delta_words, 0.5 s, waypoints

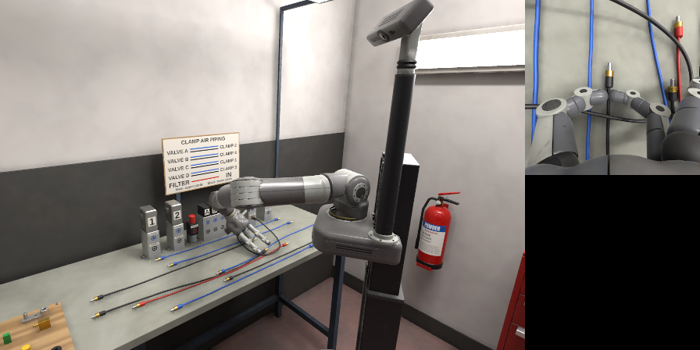R -53 711 1338, 45 86 23, 63 -12 -77, 1, tips 0 -20 157, 30 125 157, 0 5 160, -30 127 155. Base. Camera 720, 1 27 96, 100 -2 0

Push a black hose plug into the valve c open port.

R up 31 near 1 tipaway 0 close 1t500524486i500488509m500469474r500489510 B500500500
